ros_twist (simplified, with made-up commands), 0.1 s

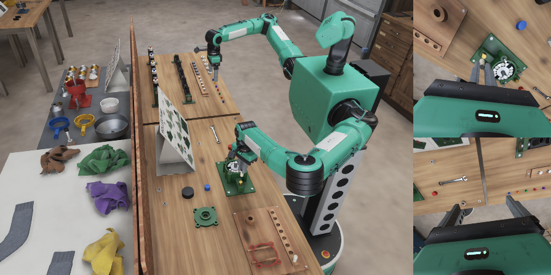R 437 -504 293, 0 0 -100, 0 -100 0, 110. L 453 117 150, 0 1 -100, 46 -89 -1, 13. Base. Camera 818 1016 1083, -17 -76 -62, -98 22 1

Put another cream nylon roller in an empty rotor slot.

right_twist: {linear: {x: 0.000, y: 0.000, z: 0.000}, angular: {x: 0.00, y: 0.00, z: 0.00}}
right_gripper: {position: 0.110}
left_twist: {linear: {x: 0.057, y: -0.217, z: 0.010}, angular: {x: 0.03, y: 0.04, z: -0.18}}
left_gripper: {position: 0.000}
cmd_vel: {linear: {x: 0.000, y: 0.000}, angular: {z: 0.00}}
